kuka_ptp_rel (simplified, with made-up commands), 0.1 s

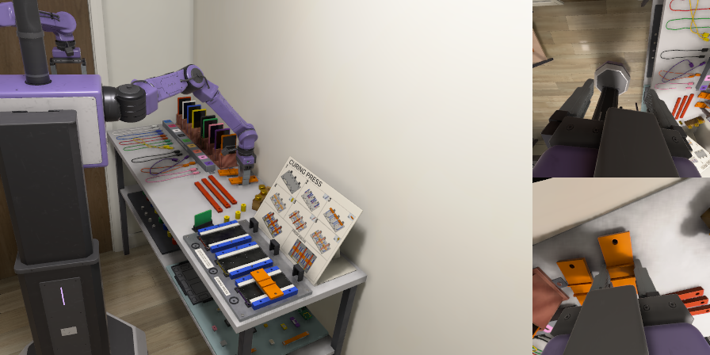R joints 102 45 -40 70 64 -49 6, 273 -704 6, 0 0 -100, -100 -6 0, 43. L joints 142 -13 38 68 12 -90 67, 515 -46 374, 0 0 -100, 0 -100 0, 94. Torso joints 830. Base. Camera -1299 -196 923, 82 -32 -48, -32 -94 9

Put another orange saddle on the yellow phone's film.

R: PTP_REL {A1 1.30, A2 -0.39, A3 -1.06, A4 0.88, A5 -0.05, A6 -0.28, A7 -0.06}
R: GRIP(33.4)
